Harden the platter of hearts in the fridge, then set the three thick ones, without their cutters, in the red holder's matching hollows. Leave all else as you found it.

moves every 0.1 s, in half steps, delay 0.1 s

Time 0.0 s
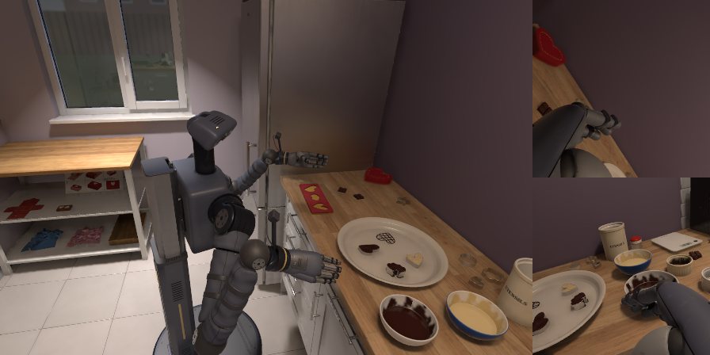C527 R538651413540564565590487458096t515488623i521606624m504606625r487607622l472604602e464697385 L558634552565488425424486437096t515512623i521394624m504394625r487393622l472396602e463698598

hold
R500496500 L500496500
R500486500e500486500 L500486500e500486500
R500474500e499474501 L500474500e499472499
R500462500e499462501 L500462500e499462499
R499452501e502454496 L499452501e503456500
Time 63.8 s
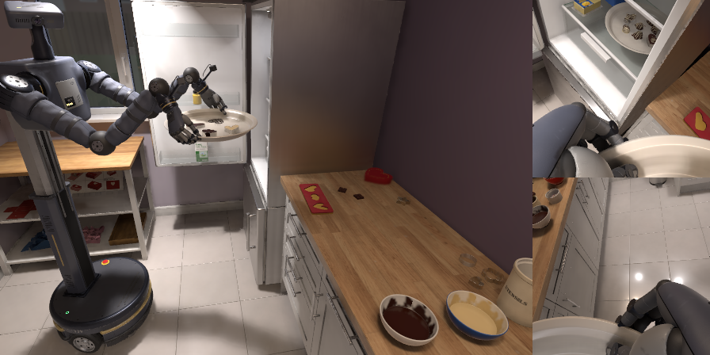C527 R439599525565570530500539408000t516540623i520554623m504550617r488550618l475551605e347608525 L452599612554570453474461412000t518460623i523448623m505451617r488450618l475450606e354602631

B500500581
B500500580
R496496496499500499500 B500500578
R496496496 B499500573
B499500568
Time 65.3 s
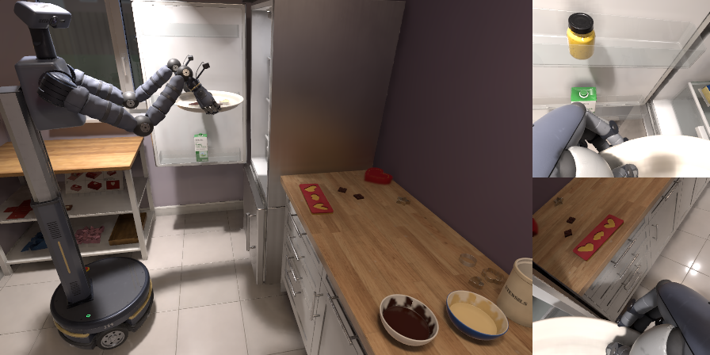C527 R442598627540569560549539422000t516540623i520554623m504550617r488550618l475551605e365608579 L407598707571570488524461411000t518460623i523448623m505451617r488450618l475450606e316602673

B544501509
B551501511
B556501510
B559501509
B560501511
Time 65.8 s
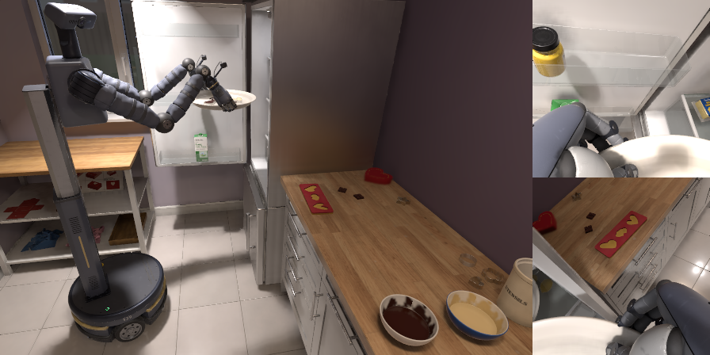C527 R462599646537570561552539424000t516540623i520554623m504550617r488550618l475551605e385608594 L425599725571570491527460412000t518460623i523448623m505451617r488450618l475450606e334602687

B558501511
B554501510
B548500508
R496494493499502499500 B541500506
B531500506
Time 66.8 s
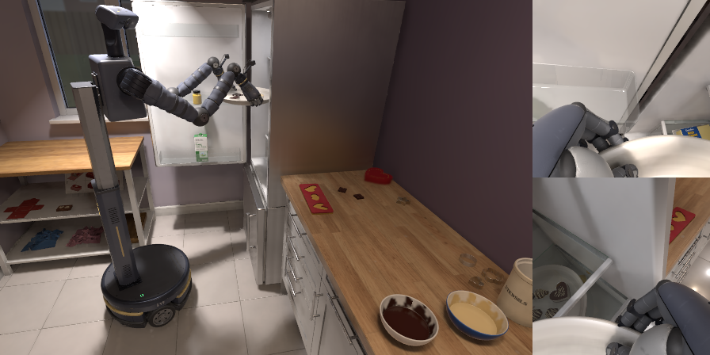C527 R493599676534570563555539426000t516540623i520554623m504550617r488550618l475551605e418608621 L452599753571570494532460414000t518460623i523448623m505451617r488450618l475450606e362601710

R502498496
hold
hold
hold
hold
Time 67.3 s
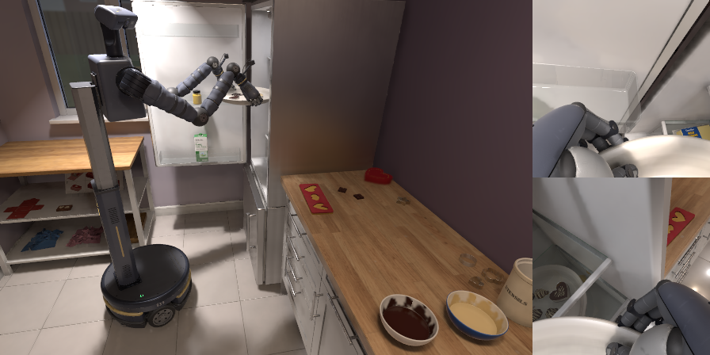C527 R493599676534570563555539426000t516540623i520554623m504550617r488550618l475551605e418608621 L451599753571570494532460414000t518460623i523448623m505451617r488450618l475450606e362602710

R496496498500500500500 L496496498500500500500
R499498499 L499498499 B506500499
B518500496
B531500493
B542500490
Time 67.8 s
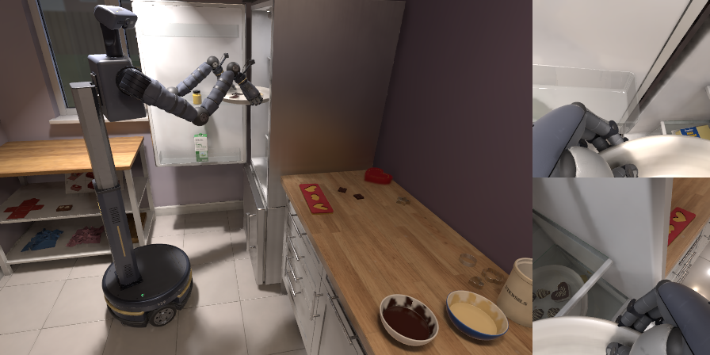C527 R494598676534569563555539427000t516540623i520554623m504550617r488550618l475551605e421608622 L452598754572570494531461414000t518460623i523448623m505450617r488450618l475450606e365601712

B550499489
B554499488
B554499489
B551500491
B543500492
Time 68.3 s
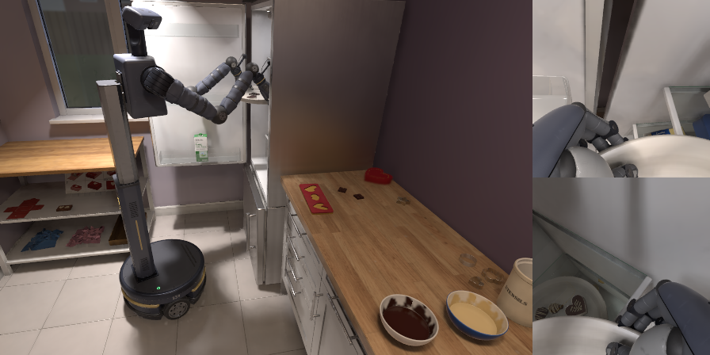C527 R520600685536570561552539424000t517540623i520554623m504550617r488550618l475551605e443608633 L482600764571570491528460413000t518460623i523448623m505450617r488450618l475450606e390601724

B533500493
B520500494
hold
hold
hold
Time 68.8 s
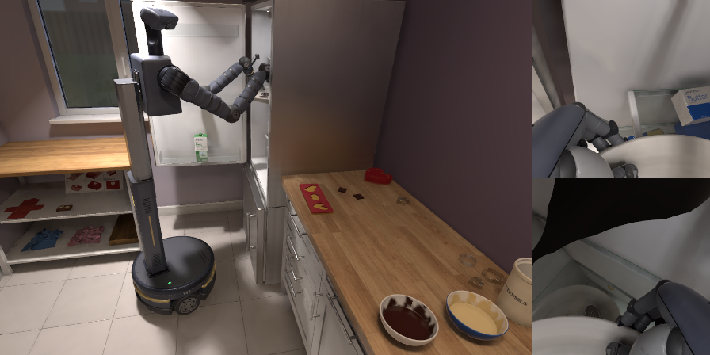C527 R535600690537570560550539423000t517540623i520554623m504550617r488550618l475551605e456608638 L498600769570570489526460412000t518460623i523448623m505450617r488450618l475450606e405601731

hold
hold
hold
L507504504
hold
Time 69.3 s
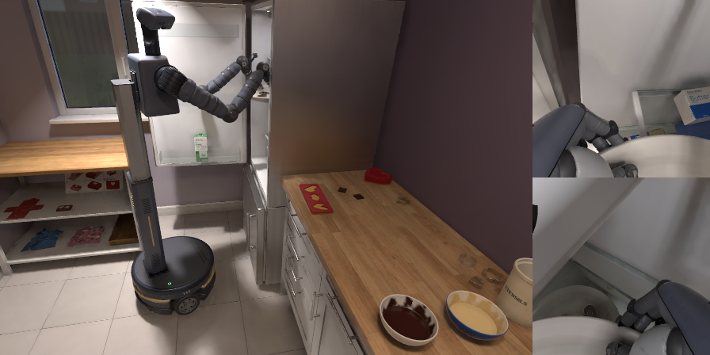C527 R533599689538570561551539423000t517540623i520554623m504550617r488550618l475551605e455608638 L496599768571570489526460412000t518460623i523448623m505450617r488450618l475450606e405601731

hold
hold
R493512498499502499500e500508489 L497512503500502500500e491504511
R494532503499506499500e502516479 L507532510500504500500e484508521
R496548504500508500500e493522481 L511548514500504500500e480512525
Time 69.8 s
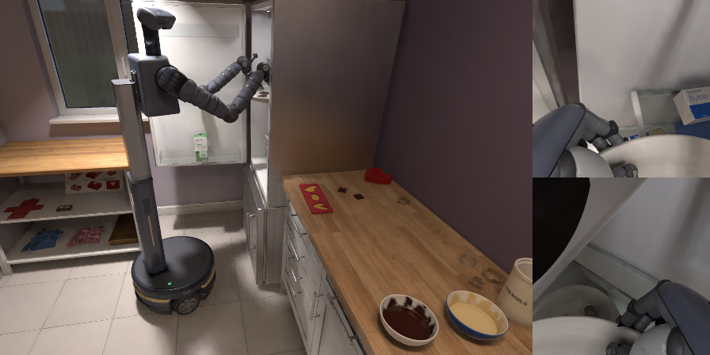C527 R532600688538570561551539423000t517540623i520554623m504550617r488550618l475551605e455609637 L496600768571570489525461412000t518460623i523448623m505450617r488450618l475450606e404602732

R498550504500508500500 L514548514501504499500e480508522
R511540506 L520540515501504499500e493498513
R527526505497504500500 L529528513e510482502
R544512505 L545514512
R552506505 L553504512
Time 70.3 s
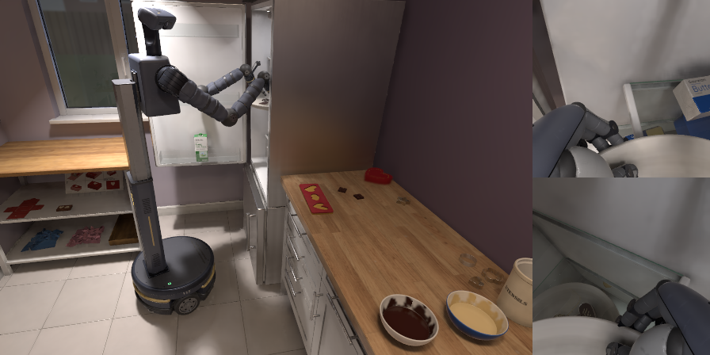C527 R535611691541570559547539421000t517540623i520554623m504550617r488550618l475551605e454612635 L502611772570570487522461411000t518460623i523448623m505451617r488450618l475450606e402601736

R558502505 L556500512
R555500505 L554500510
R545498504 L545500509501500499500e536420491
R535500502 L535500508e534408487
R521504502 L520502506e526430486
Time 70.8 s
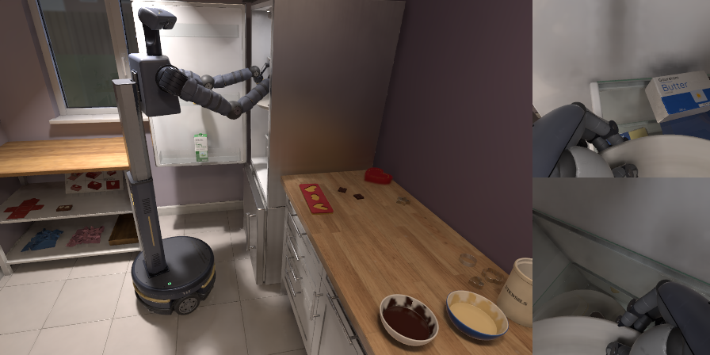C527 R549613693541570558546539420000t517540623i520554623m504550617r488550618l475551605e460602638 L516613774570570486521461410000t518460623i523448623m505450617r488450618l475450606e412584732

R510506499 L506506503e514468492
R500506497 Le504494499
L497500503
hold
hold
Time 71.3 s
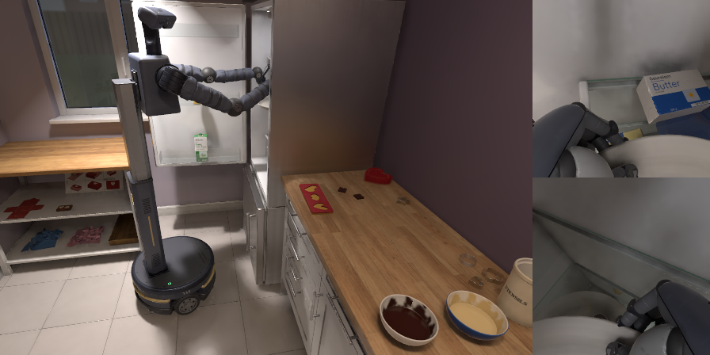C527 R552615694541570558546539420000t517540623i520554623m504550617r488550618l475551605e460600638 L519615775571570486521461410000t518460623i523448623m505451617r488450618l475450606e415575730

Lt502472485i499506497m500507497
Lt497511500i501490500m501484505
Lt498536502i500489500
Lt502549501i498489499m501485504
Lt503543499i498489498m501486502
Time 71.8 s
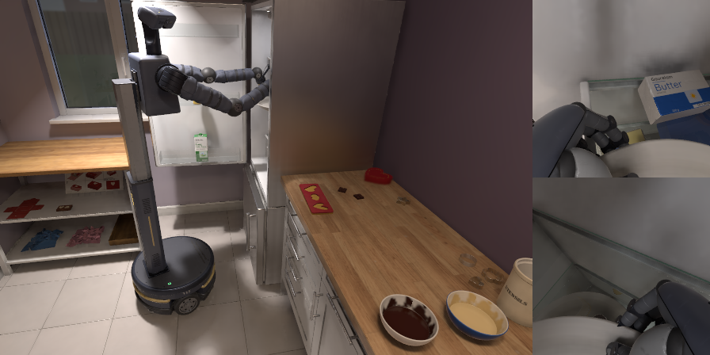C527 R552615693541570558546539420000t516540623i520554623m504550617r488550618l475551605e461600638 L519615775571570487522461410038t517489626i523436623m506436622r488450618l475450606e414575731

R497498500 L499498499t500524497i500489498m500494501
Lt497507499i502493501m499499501
Lt497501500i500502503m498503501
Lt498499500i499507502m499503501
Li499505502
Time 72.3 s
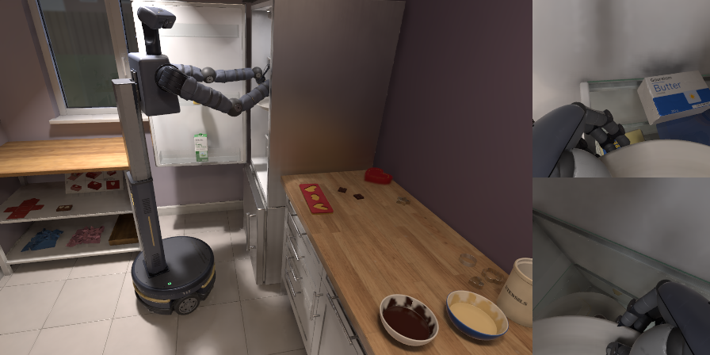C527 R552615693541570558546539420000t516540623i520554623m504550617r488550618l475551605e461600638 L519615775571570487522461410065t516511623i523430624m505432624r488450618l475450606e415575730

hold
Li500500501
Rt503521489i500495496m500502502
Rt500481501i499510500m500515505
Rt503460502i498510499m500516504
Rt508447501i497510499m500515503 Lt500501500i499500500m499500501
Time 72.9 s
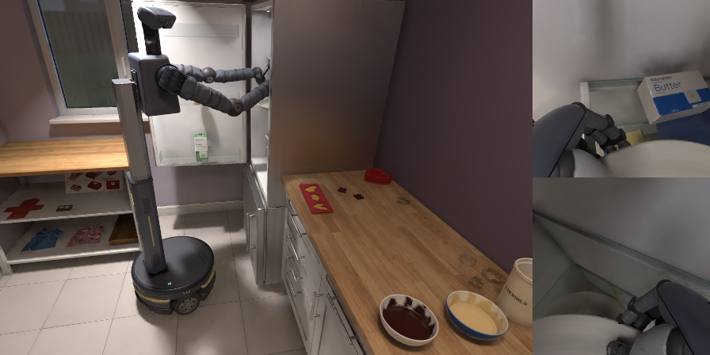C527 R552615693541570558546539420001t517541622i520558623m504555619r488550618l475551605e461600638 L519615775571570487522461410063t515511623i522432625m505433624r488450618l475450606e415575730

R500498500501500499500t502463499i498510498m499511501r500498500
Rt497481497i501506499m499504500r501497500
Rt494496499i502501500m499500500r501496499
Rt496500500i502497501r501496499
Rt498502501m500498500r500496498
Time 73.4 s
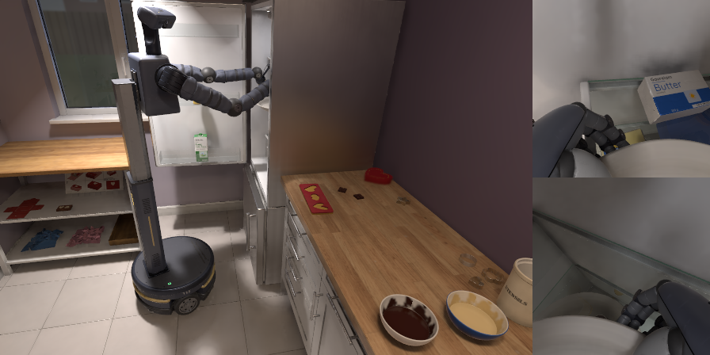C527 R552615693542570558546539420066t518489623i519570621m503570622r488550619l475551605e460600638 L519615775571570487522461410065t515512623i521432625m504432625r488450618l475450606e415575730

Rr500497497
R497498500r500499497
Rr500501498
Rr500502499
Rr500503501
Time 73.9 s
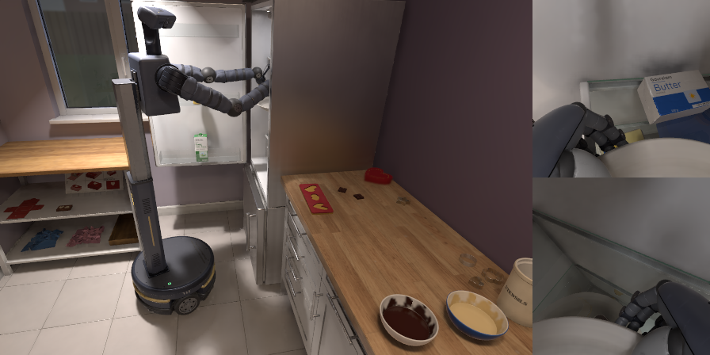C527 R552615693542570558546539420062t516491624i520567622m503569622r488550616l475551605e460600638 L519615775571570487522461410064t515512623i521432625m504432625r488450618l475450606e415575730

Rr500502502
R494500494r500500502 L493498501
R483500486t500498500i501500502m501499502 L477498500499500501500e472556532
R469498477500500503500t500497499e495536477 L460498496e457576547
R455496474i501500502m500499502r500499500e499538459 L447500488
R445494475500498500500m500499501e502536448 L440498478500500500500
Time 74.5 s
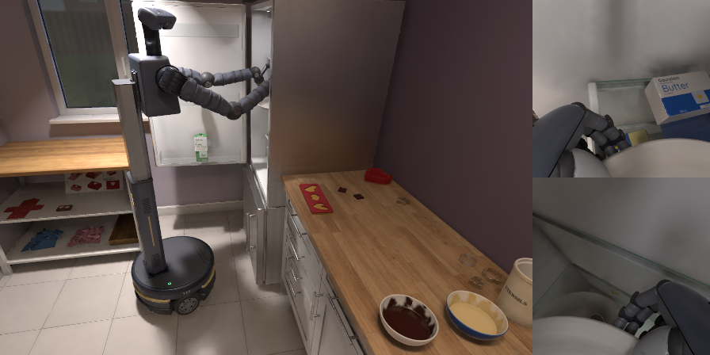C527 R548615691541570558546539420063t516490624i521568624m504568624r488551619l475551605e460605636 L515615775570570487522461411064t516512623i521432625m504432625r488450618l475450606e410584736

R438500482i500500501e501532446 L438498465501498501500
R437500489500496500500m500500501e502524451 L444498456500496500500
R438502496499496501500e507516455 L451500452
R438502502499496501500e508510459 L457502452499498501500
R438502507500496500500e501510472 L459500451499496501500
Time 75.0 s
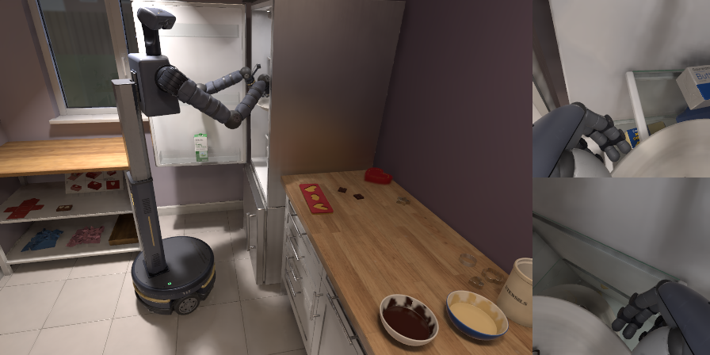C527 R531615687540570559548539421064t516488623i521568625m504568625r488550619l475551605e461613621 L499615764570570488524461411064t516512623i521432625m504432625r488450618l475450606e396604742

R439500511501496501500e492514489 L463498447e479520507
R442500512e490514498 L466500444500498500500e478506521
R445498514e497506497 L470500446e483500519
R449500519500498500500e499500499 L474500447e490506504
R457500519e496502507 L480500450499500501500e497512491
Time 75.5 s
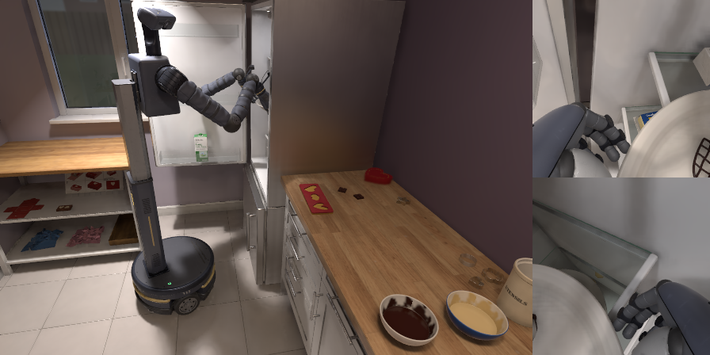C527 R515614690539570560550539422064t516488623i521568625m504568625r488550619l475551605e459615619 L489614750571570490526461412064t516512623i521432625m504432625r488450618l475450606e391607744

R470502518e494502514 L487500452e500508492
R486500517 L494500462e503496500
R504500513 L506500480e507488504
R518500510 L518500496e513484502
R531500509 L531500503e520482495
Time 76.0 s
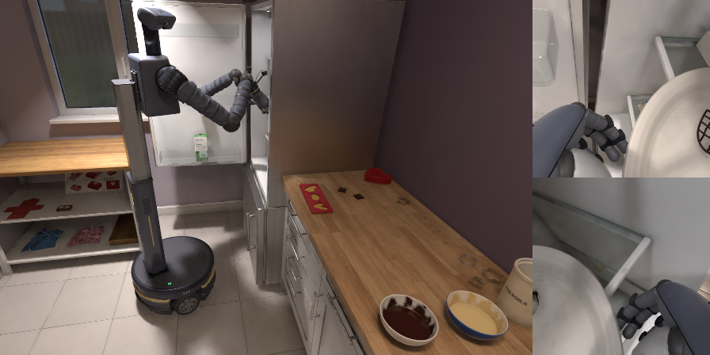C527 R510615694538570560550539423064t516488623i521568625m504568625r488550619l475551605e458615621 L487615741570570490527461412064t516512623i521432625m504432625r488450618l475450606e392607744

R539498506 L539500506
R542498504i500499500 L544500505i499501501
R542500504 L544498505
R542498504i501498500 L542498507
R541498505 L542498507i500502500
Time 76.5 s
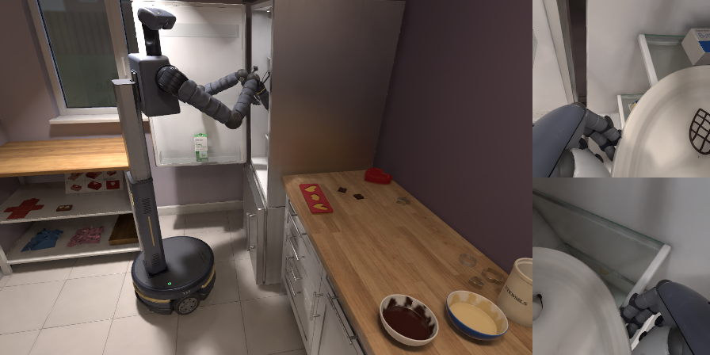C527 R520615696538570560550539423065t516488623i521568625m504568625r488550619l475551605e461611623 L497615743570571490527461412065t516512623i521432626m504432625r488450618l475450606e398602740

R541498505i501498500 L542498507i501502500
R541500505i500497500 L542498507i501503499
R541498505i499497500 L544498505
R541498505i498498500 L542498504i501502498
R541498505i498499499 L542498504e527462479
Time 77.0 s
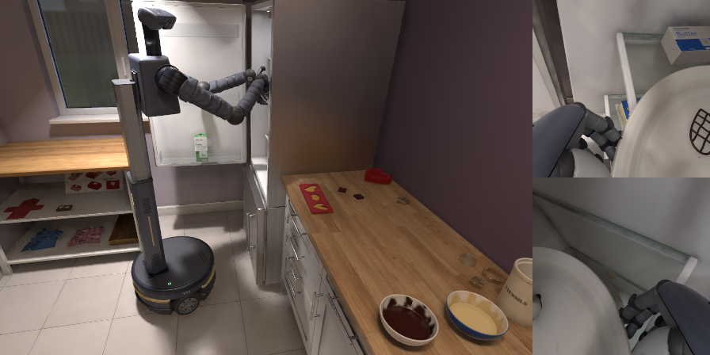C527 R531615697538570560550539423064t516488623i521567626m504568625r488550619l475551605e463606626 L509615745570571490526461412064t516512623i521434625m504432625r488450618l475450606e406596735

R538498505 L541498505i500500499e526454484
R534498506i500501498 L537496506i499499500e524452485
R525500503i501502499 L525498506i498499501e519462488
Ri503503500 L511498503i498499502
R501498499i504503501 Li499501502
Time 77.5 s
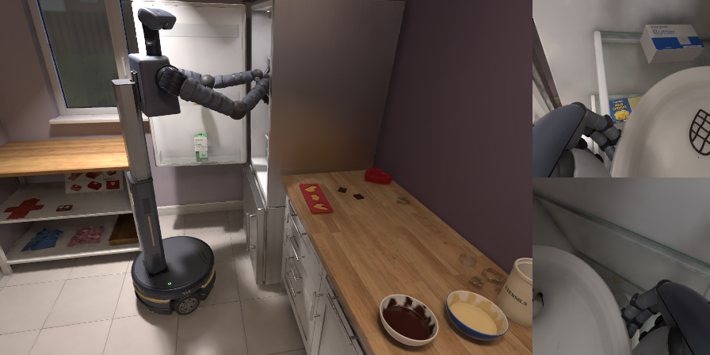C527 R541615699538570560550539423064t516488623i520567624m504568625r488550619l475551605e465601629 L519615746570571490526461412065t516512623i521432625m504432625r488450618l475450606e413585730

Ri504502502
Ri502499502 Li501502500
Ri499495502 Li502502498
Ri496491500 Li503500498
Ri494489498 L500502500i503498498
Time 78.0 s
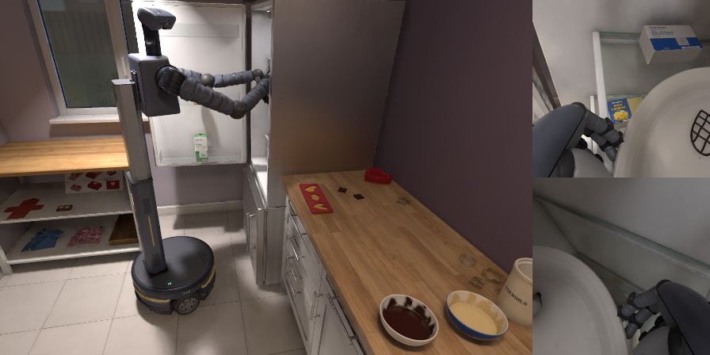C527 R542615699538570560550539423066t516488623i524570627m504568625r488550619l475551605e465600629 L519615746570570490526461412064t516512623i521433626m504432625r488450618l475450606e413584730

Ri494493497 Li501500498
Ri495502498 Li499502499
Ri499510499 Li497504500
Ri503509500 Li496505502
Ri505504501 Li497507501
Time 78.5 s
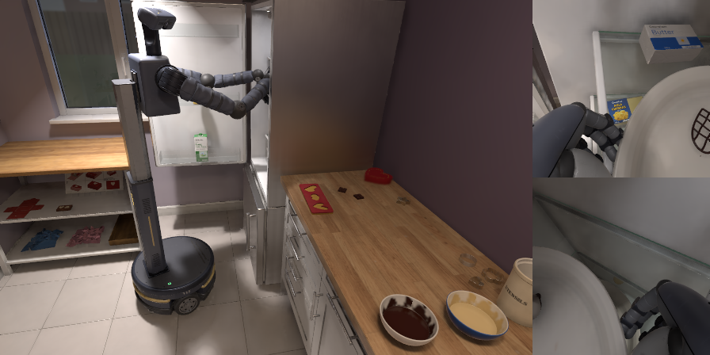C527 R541614699538570560550539423063t516488623i516565625m504568625r488550619l475551605e465600629 L520615746570570490526461412064t516512623i522433624m504432625r488450618l475450606e413584730

Ri504499501 Li499501501 B495500502
Li502497500 B484500506
Ri500498500 Li503495500 B471500512
Li502497500 B460499518
B450499522
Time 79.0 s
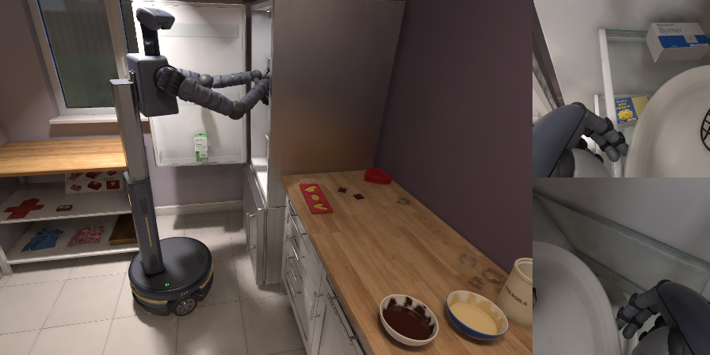C527 R538616699537571560551539423065t516488623i521568626m504568625r488550619l475551605e460600627 L515616746570571490528461412064t516512623i521434626m504433625r488450618l475450606e407584727

R477488494 L477488494 B442499524
B437498525
B435498527
R496498496500500500500 B434498524
B437499522
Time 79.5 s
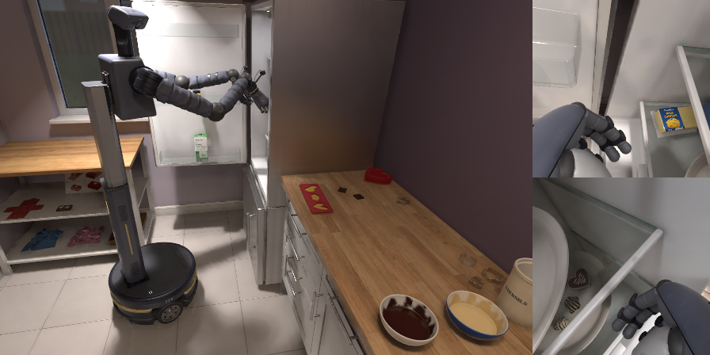C527 R503614697532570564558539428064t516488623i521568625m504568625r488550619l475551605e435601620 L476614742571570497535461415064t516512623i521432626m504433625r488450618l475450606e372585716

R514512506 B443499521
B451499520
B460499517
R500500500 L501500501 B470499511
R500498497 B482500505
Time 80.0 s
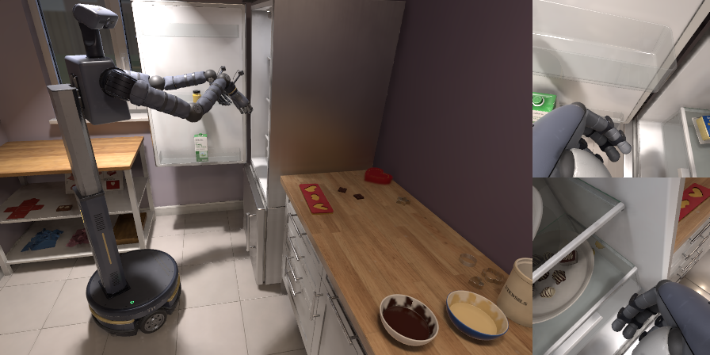C527 R473614693526570566563539433064t516488623i521568625m504568625r488550619l475551605e410600610 L443615735571570503542461418064t516512623i521432626m504433625r488450618l475450606e340584699

L504502499
hold
hold
hold
hold
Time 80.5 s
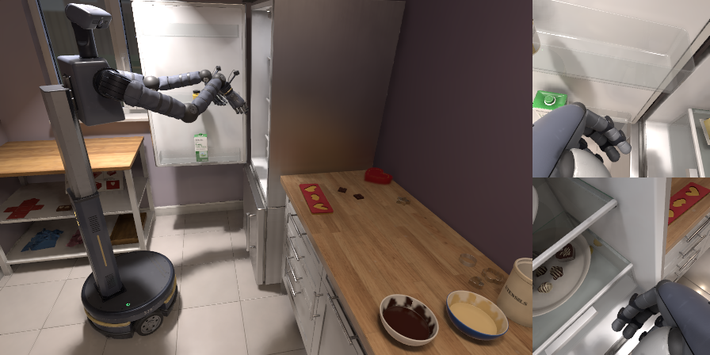C527 R471615691526570566564539433064t516488623i521568625m504568625r488550619l475551605e409600609 L441615734571571503543461418064t516512623i521432626m504433625r488450618l475450606e338584697

hold
hold
hold
hold
hold
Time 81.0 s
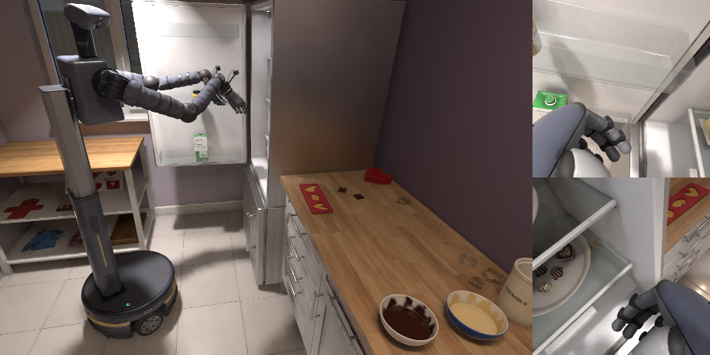C527 R470614691526570566564539433064t516488623i521568625m504568625r488550619l475551605e409600609 L440614733571570503542461418064t516512623i521432626m504433625r488450618l475450606e338584697

hold
R496506498e500508500 L496506498e500508500
R497518497e500522500 L497518497e500522500
R500534500e500534500 L500534500e500534500
R501544501e500542500 L503544500e500542500
